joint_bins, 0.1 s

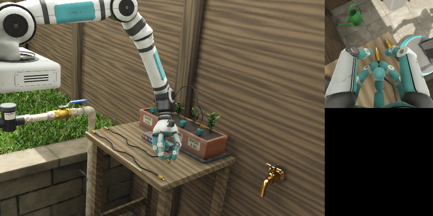R joints 11 71 82 -44 48 -71, 551 -227 857, -27 -48 -84, -18 88 -44, 28, tips 0 -37 146, 35 -11 147, 6 5 142, 13 -17 93, -7 -4 142. Torso joints 865. Camera -270 -1042 1432, 65 69 -31, 75 -66 10

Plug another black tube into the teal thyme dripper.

128 128 128 128 128 128 30 128 134 130 128 128 130 124 122 121 128 128 128 134 130 121 128
